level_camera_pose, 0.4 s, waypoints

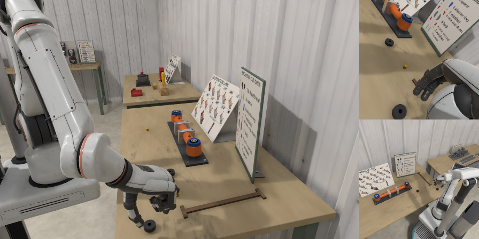R -90 474 478, 2 100 1, 75 -2 66, 57, tips 21 27 177, 34 105 178, 8 105 178, -14 57 94, -30 55 84. Base. Camera 549, -1 38 93, 100 3 0
R477618370502600501575498566057t500500500i500500500m500500500r500500500l500500500 B500500500

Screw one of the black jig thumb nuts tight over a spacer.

R476619368500600500574500567057
